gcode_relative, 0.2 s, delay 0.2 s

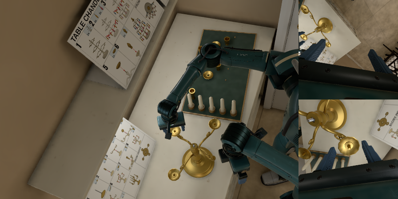R 559 -196 261, 0 -1 -100, 99 -10 0, 66. L 399 122 582, 0 0 -100, 0 100 0, 110. Base. Camera 525 443 1626, 7 -52 -85, -95 22 -21

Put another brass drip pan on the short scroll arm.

T1 G91 G1 X-21.4 Y-31.2 Z-1.1 A0.2 B-0.1 C-1.1 S72.5
